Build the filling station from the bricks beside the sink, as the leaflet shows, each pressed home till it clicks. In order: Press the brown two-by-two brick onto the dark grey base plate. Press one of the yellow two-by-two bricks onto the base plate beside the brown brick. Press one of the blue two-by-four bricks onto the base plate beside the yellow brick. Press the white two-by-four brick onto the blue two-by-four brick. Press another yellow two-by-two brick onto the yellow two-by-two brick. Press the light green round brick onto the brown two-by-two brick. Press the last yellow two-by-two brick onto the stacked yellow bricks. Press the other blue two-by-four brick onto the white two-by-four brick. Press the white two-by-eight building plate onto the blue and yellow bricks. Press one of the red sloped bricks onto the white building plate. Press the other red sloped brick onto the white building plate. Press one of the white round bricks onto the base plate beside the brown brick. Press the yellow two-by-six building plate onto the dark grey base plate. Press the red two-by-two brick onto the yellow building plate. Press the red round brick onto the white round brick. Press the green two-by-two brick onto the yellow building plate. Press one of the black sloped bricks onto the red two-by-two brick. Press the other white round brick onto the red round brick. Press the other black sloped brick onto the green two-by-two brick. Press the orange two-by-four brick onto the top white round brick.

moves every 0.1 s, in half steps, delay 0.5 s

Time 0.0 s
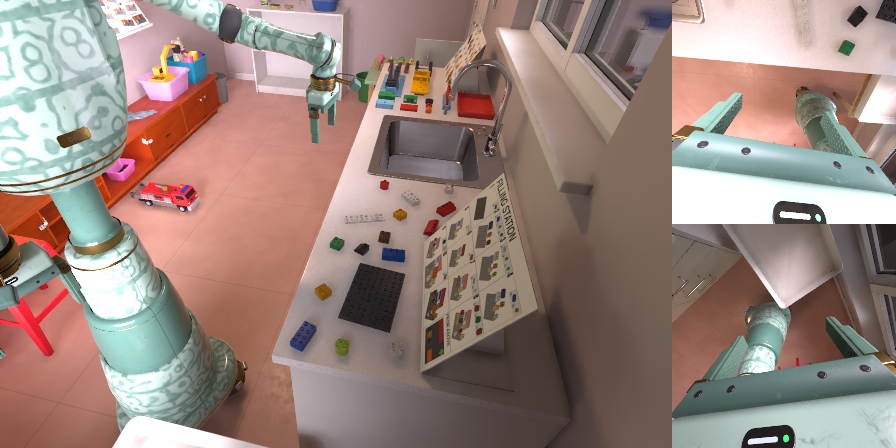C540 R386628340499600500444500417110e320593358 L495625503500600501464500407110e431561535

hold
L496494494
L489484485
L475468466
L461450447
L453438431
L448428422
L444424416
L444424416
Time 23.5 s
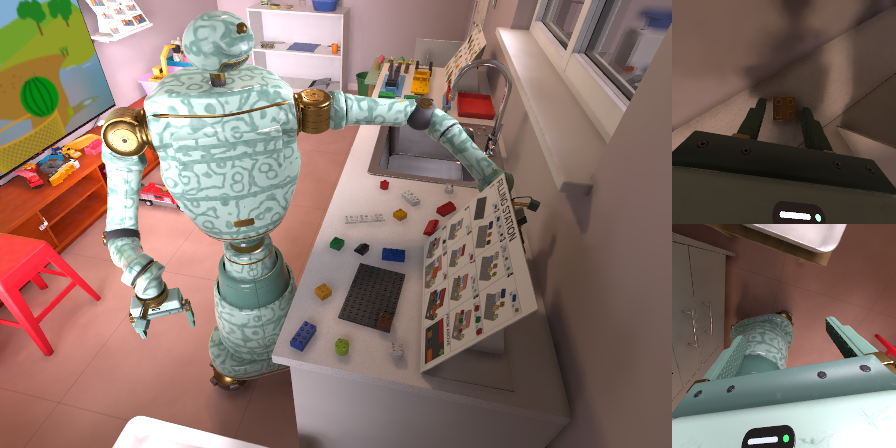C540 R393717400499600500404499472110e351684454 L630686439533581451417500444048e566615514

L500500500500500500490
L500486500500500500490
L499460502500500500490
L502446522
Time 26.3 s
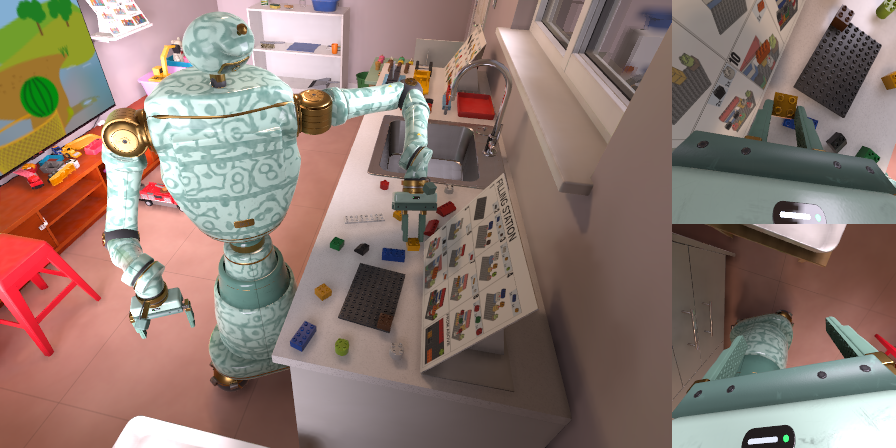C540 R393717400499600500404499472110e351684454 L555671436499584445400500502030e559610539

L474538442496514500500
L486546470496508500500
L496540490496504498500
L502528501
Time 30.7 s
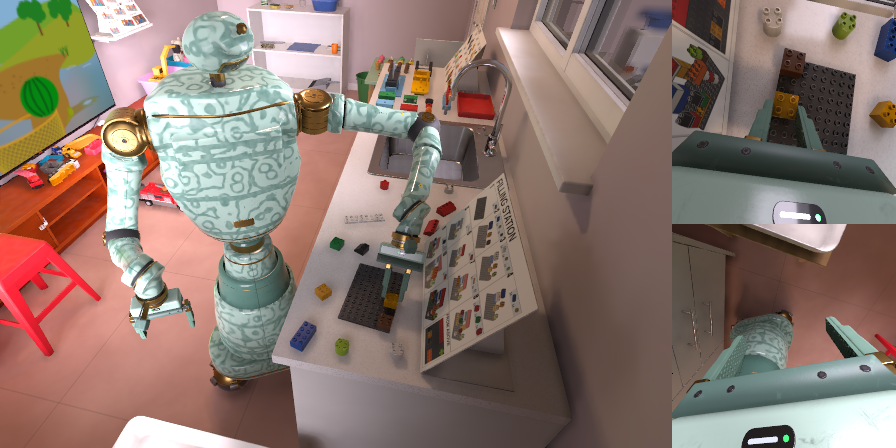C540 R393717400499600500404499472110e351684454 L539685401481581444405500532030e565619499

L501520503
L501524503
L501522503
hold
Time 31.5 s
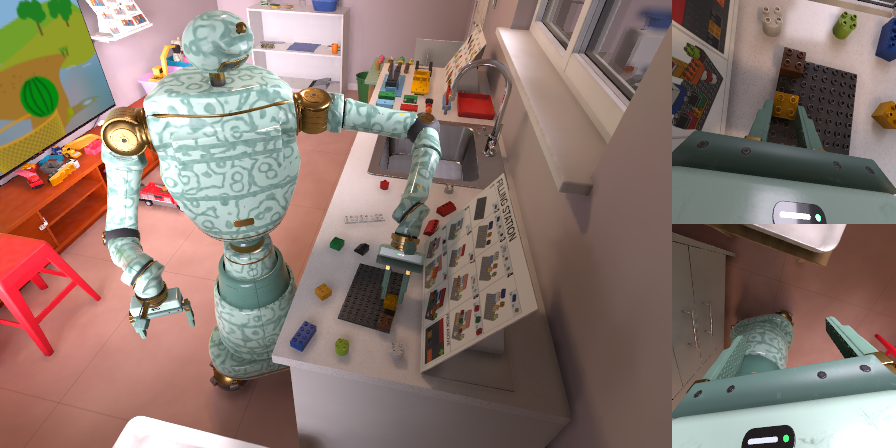C540 R393717400500600500404500472110e351683454 L539686401480580443405500532030e565619499

L500500500
L500498500
hold
hold
L500480500
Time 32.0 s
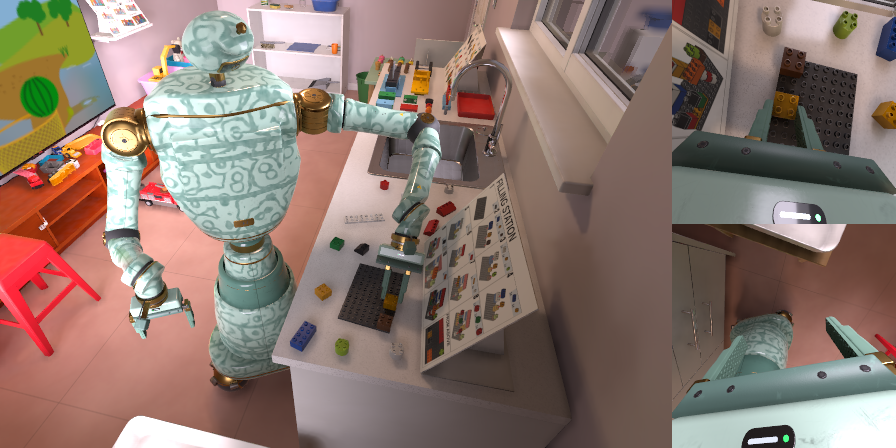C540 R393717400499600500404500472110e351684454 L539686401481580444405500532038e565619499

L500456500e503480508
L499430502e504474512
L499416502e503476514
L500410500e501474507
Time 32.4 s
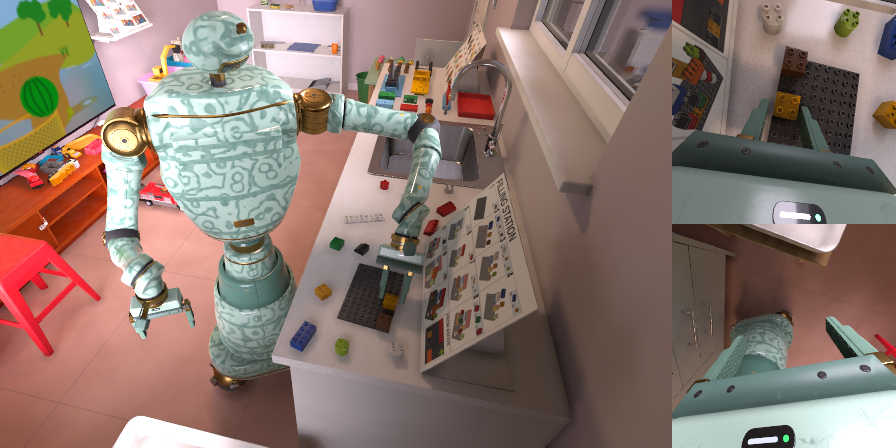C540 R393717400499600500404499472110e351684454 L539686401481581444405500532041e565619498

L500418500
L498438499
L500460500
L500480500
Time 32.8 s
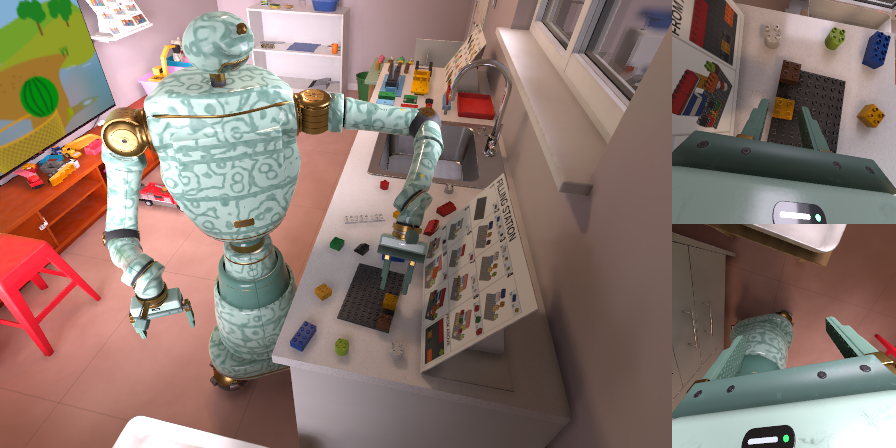C540 R393717400499600500404499472110e351684454 L539675401481581444405500532041e566616500

hold
hold
hold
B501498499
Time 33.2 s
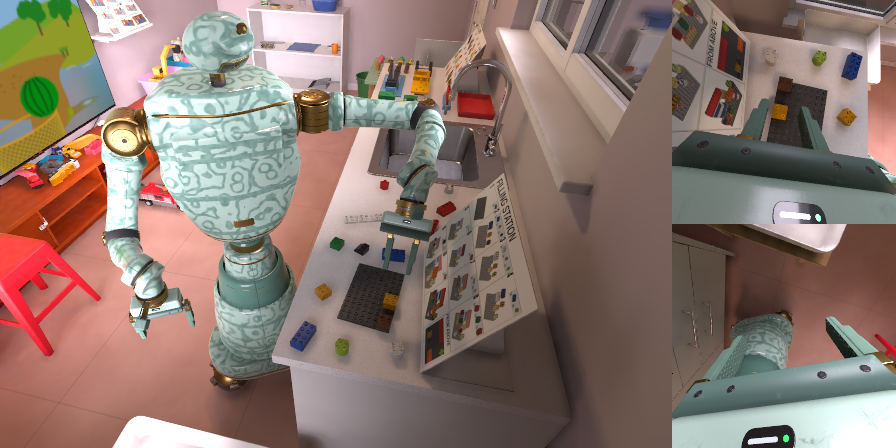C540 R393717400499600500404500472110e351684454 L539659401481581444405500532041e566611502

B506491499
B512481498
B517472497
B521465496
B524461496
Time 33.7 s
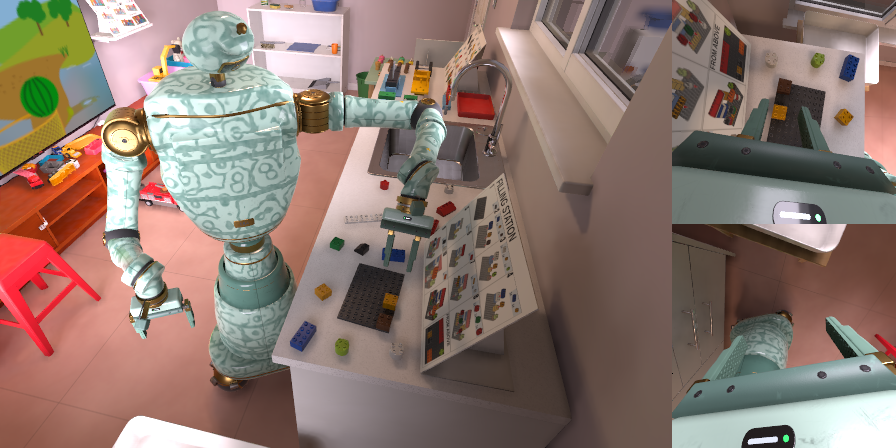C540 R393717400499600500404500472110e351684454 L539658401481581444405500532041e566611502

B526458495
B526459495
B523462496
B520467496
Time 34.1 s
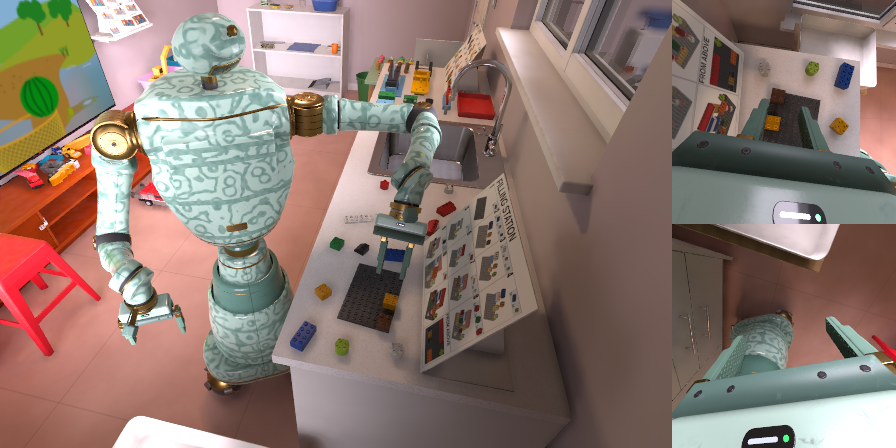C540 R386717394499600500404499472110e345684448 L533658394481581444406500533041e560611494

B515476497
B510485499
hold
hold
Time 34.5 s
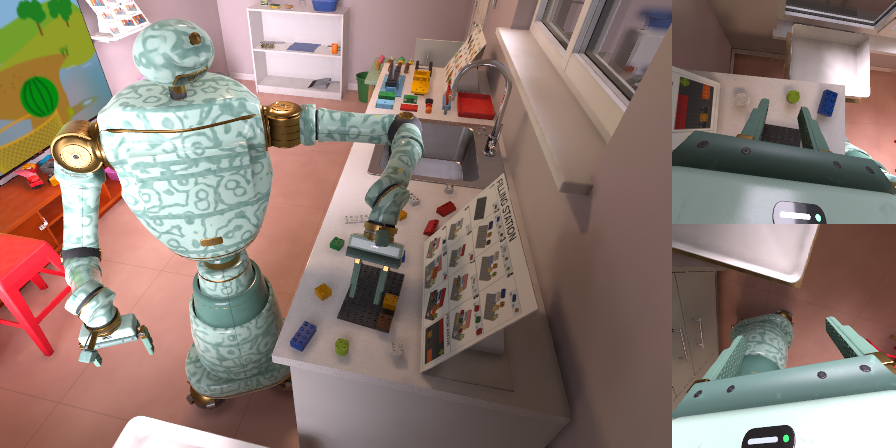C540 R371717378499600500404500474110e330684433 L517658376480581445406500534041e546611477

hold
hold
hold
hold
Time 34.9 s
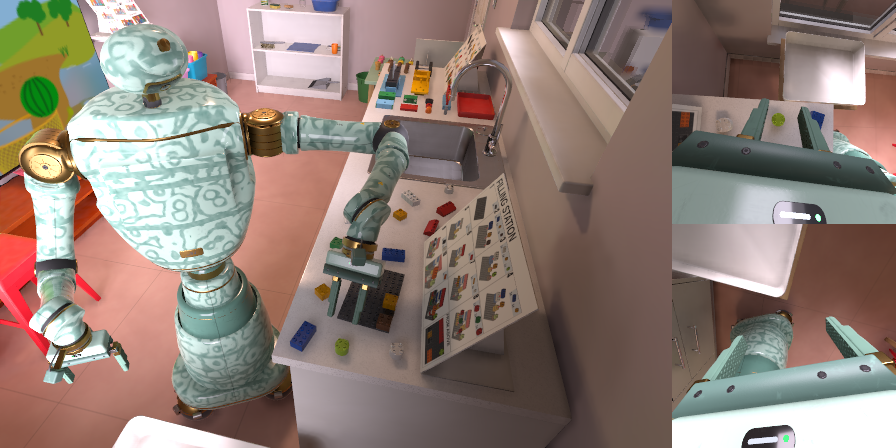C540 R361718369500600500403500474110e321684425 L507658366480581445406500535041e537611466

hold
L506502516502504496500
L516506535503510493503
L529510560504520484500
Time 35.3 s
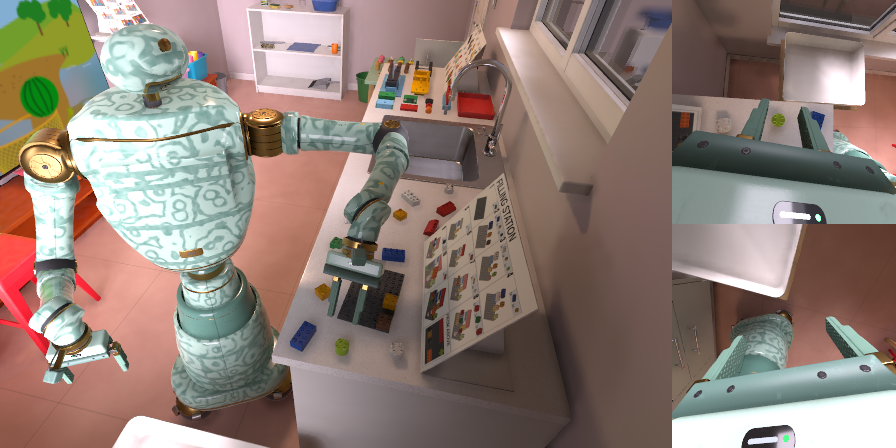C540 R361717369499600500403500474110e321684424 L507658366480581445406500535041e537611466

L539514583508530475506
L546516597512540470500
L547518600515546469504
L546518597517548470500
